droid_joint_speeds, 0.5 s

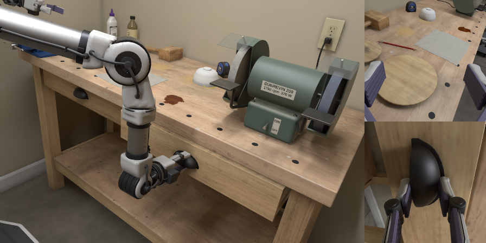R joints 80 43 84 -43 84 94, 548 -548 769, 98 0 -19, 19 0 98, 33. L joints 125 32 87 74 -66 43, 663 280 1085, 46 -87 -19, -87 -48 11, 96. Torso joints 690. Camera -99 -971 1313, 73 50 -46, 61 -79 10

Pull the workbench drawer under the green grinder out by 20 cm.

[-0.10, 0.26, 0.32, -0.26, 0.31, -0.23, 1.00, -0.01, 0.00, -0.01, 0.00, 0.00, 0.01, 0.00, 0.000]
